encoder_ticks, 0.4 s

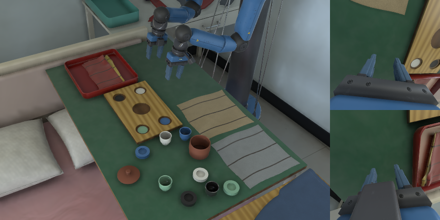R joints -28 10 104 -5 -104 -64, 480 -23 69, 19 0 -98, 98 0 19, 51. L joints -7 3 113 -1 -105 -84, 477 175 70, 19 0 -98, 98 0 19, 50. Torso joints 637. Base. Camera 1183 1352 1097, -36 -64 -67, -88 48 2
1727,2164,3234,1988,859,1323,51,1974,2082,3339,2035,849,1094,50,637,0,0,2048

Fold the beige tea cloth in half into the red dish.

1663,2174,3202,2016,815,1401,51,2044,2053,3353,2049,796,1022,53,637,0,0,2048
